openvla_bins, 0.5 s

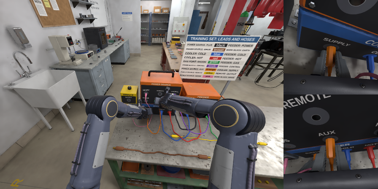R 136 68 800, -5 15 99, 98 20 2, 17. L 53 149 876, 31 14 94, 94 -23 -27, 17. Base. Camera 690, 0 -81 -59

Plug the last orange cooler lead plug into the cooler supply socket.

129 128 128 128 128 128 0 128 128 128 128 128 128 0 128 128 128
